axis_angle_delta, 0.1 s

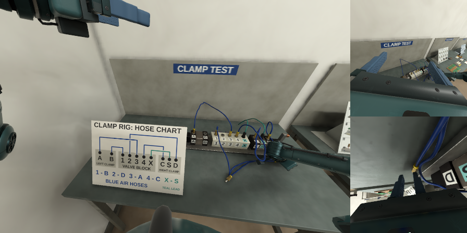R 422 -605 30, 13 -71 -70, 98 19 -1, 24. L 441 66 602, 67 -72 -18, -74 -68 -3, 110. Base. Camera 117 -8 579, 81 -7 -58, -9 -100 0

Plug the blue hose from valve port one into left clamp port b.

right position: -1.0 0.1 0.0; rotation: 0.26 0.88 0.40 0.1
left position: 0.0 0.0 0.0
base: 0.0 0.0 0.0
